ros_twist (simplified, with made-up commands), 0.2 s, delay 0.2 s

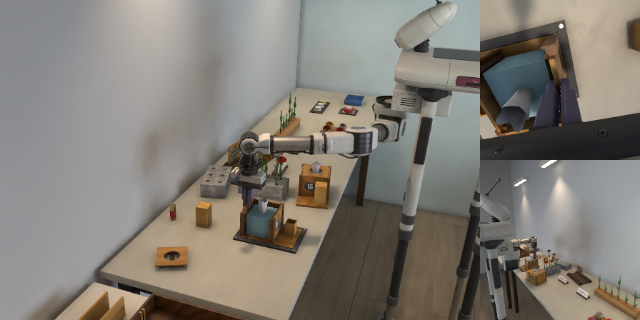R 646 500 912, 1 1 -100, 100 0 1, 5. Base. Camera 135 1923 1742, 33 -86 -40, -93 -36 2

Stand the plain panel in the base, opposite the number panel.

twist: {linear: {x: -0.001, y: 0.000, z: -0.004}, angular: {x: 0.00, y: 0.00, z: 0.00}}
gripper: {position: 0.000}
cmd_vel: {linear: {x: 0.000, y: 0.000}, angular: {z: 0.00}}
